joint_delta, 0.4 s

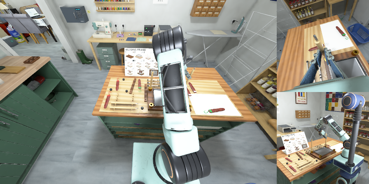R joints -14 47 -31 83 -29 53 101, 600 -256 222, -1 -71 -71, -100 1 0, 14. Torso joints 444. Base. Camera -3 138 716, 65 2 -76, 3 -100 0

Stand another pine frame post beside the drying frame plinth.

R499511499502500491508486 B500500500
